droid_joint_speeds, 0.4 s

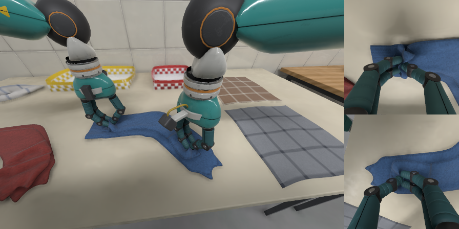R joints 71 36 -76 106 69 -84 43, 370 -49 807, 0 -1 -100, 75 66 0, 0, tips 0 -6 144, 12 6 146, -12 6 145. L joints 73 53 -79 97 -102 74 -23, 454 188 806, 0 0 -100, 11 -99 0, 0, tips 0 6 143, 12 -7 145, -12 -7 145. Torso joints 484. Base. Head 0 40. Camera 193 0 1049, 77 0 -64, 0 -100 0

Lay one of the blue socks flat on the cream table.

[0.00, 0.03, 0.01, 0.08, 0.01, -0.02, 0.04, 1.00, 0.000, 0.000, 0.000, 0.000, 0.000, 0.000, 0.000, 0.000, 0.000, 0.00, 0.05, 0.01, 0.05, 0.01, 0.01, 0.00, 1.00, 0.000, 0.000, 0.000, 0.000, 0.000, 0.000, 0.000, 0.000, 0.000, 0.000, 0.000, 0.000, 0.000, 0.00, 0.00]
